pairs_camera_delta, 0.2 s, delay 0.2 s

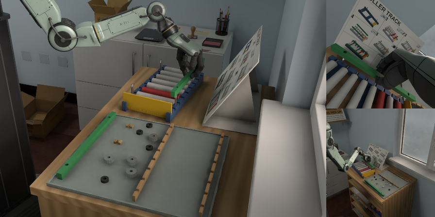R 102 -138 1375, 2 88 48, 92 16 -35, 10, tips 19 41 148, 30 70 149, 8 71 149, -13 51 68. Base. Camera 668, 4 -87 -49

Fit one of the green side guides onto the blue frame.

position x=-1 y=+5 z=+1 rotation rx=+0.7 ry=+0.1 rz=+0.5 grip=-10 thumb thumb_x=+2 thumb_y=+23 thumb_z=-8 index index_x=-2 index_y=-12 index_z=-5 middle middle_x=-1 middle_y=-11 middle_z=-5 ring ring_x=+0 ring_y=+0 ring_z=+0
